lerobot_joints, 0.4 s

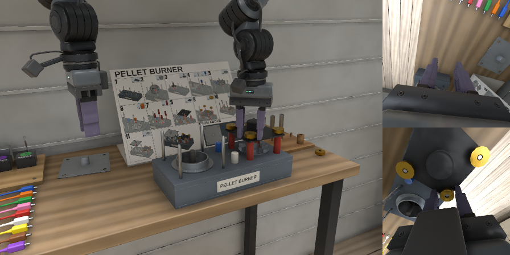R joints 76 13 -129 122 -59 -33 -123, 207 -87 131, 0 0 -100, -68 -74 0, 37. L joints 81 63 -122 132 -61 -29 70, 258 279 187, 0 0 -100, 99 12 0, 36. Torso joints 662. Base. Camera -367 312 373, 88 -37 -31, -40 -92 -3
{"right_j1.pos": 76.0, "right_j2.pos": 12.6, "right_j3.pos": -129.4, "right_j4.pos": 121.8, "right_j5.pos": -58.8, "right_j6.pos": -33.2, "right_j7.pos": -122.9, "right_grip.pos": 40, "left_j1.pos": 80.8, "left_j2.pos": 62.5, "left_j3.pos": -121.9, "left_j4.pos": 132.0, "left_j5.pos": -60.7, "left_j6.pos": -28.9, "left_j7.pos": 70.0, "left_grip.pos": 38, "t1.pos": 662.5, "forward.pos": 0.0, "left.pos": 0.0, "turn_left.pos": 0.0}

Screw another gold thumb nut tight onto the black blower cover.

{"right_j1.pos": 78.8, "right_j2.pos": 10.0, "right_j3.pos": -132.8, "right_j4.pos": 122.0, "right_j5.pos": -55.1, "right_j6.pos": -32.0, "right_j7.pos": -157.9, "right_grip.pos": 20, "left_j1.pos": 80.8, "left_j2.pos": 62.6, "left_j3.pos": -121.9, "left_j4.pos": 132.0, "left_j5.pos": -60.6, "left_j6.pos": -29.0, "left_j7.pos": 69.8, "left_grip.pos": 38, "t1.pos": 663.2, "forward.pos": -0.1, "left.pos": 0.0, "turn_left.pos": 0.0}
